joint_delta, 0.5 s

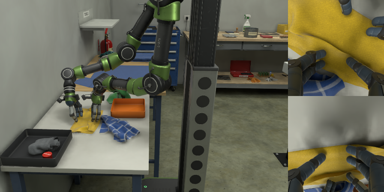R joints -14 25 50 40 -77 104, 540 -37 24, -23 -4 -97, -8 -99 6, 40, tips 0 -29 145, 12 28 147, -12 28 147. L joints -36 -1 85 14 -49 137, 448 -34 24, 17 13 -98, 37 -93 -6, 40, tips 0 29 146, 12 -27 147, -12 -28 147. Torso joints 749. Base. Camera 164 1305 686, 0 -93 -37, -100 -1 1

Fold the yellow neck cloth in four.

R500506478503512490501t500499501i500500500m500500500 L501503487503509496501t500500500i500500500m500500501 B500500500
